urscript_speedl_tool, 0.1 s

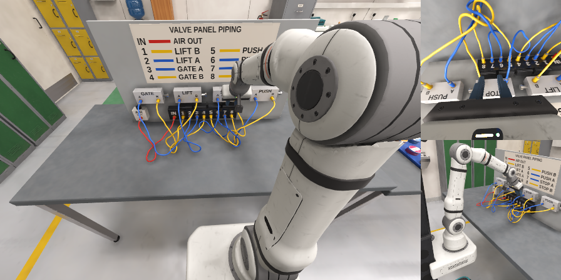R 97 377 605, -4 82 57, -100 0 -7, 29. Base. Head -3 46. Camera 597, 0 72 70, 100 0 0

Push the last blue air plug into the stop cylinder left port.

speedl(in_tool([0.147, -0.150, -0.104, 0.00, 0.00, 0.00]), a=5)
rq_move(189)
set_base([0.000, 0.000, 0.00])
set_head([0.00, 0.00])
